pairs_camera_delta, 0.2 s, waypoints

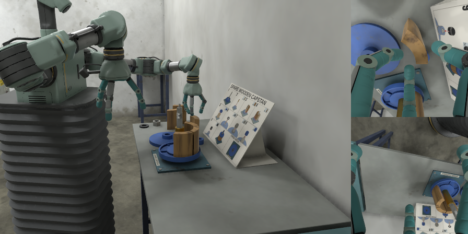R -179 -27 990, 0 95 30, 12 -30 95, 142, tips 0 -82 147, 71 41 147, -71 41 147. L 84 -26 1608, 0 95 30, 93 -11 35, 40, tips 0 45 146, 17 -10 147, -16 -10 146. Base. Camera 599, 0 -95 -30

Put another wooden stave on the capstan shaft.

R: position x=+0 y=+0 z=+0 rotation rx=+0.0 ry=+0.0 rz=-0.1 | L: position x=+0 y=+1 z=-2 grip=+1 thumb thumb_x=+0 thumb_y=+0 thumb_z=+0 index index_x=+0 index_y=+1 index_z=+0 middle middle_x=+0 middle_y=+1 middle_z=+0 | base forward=+0 left=+0 turn_left=+0.0
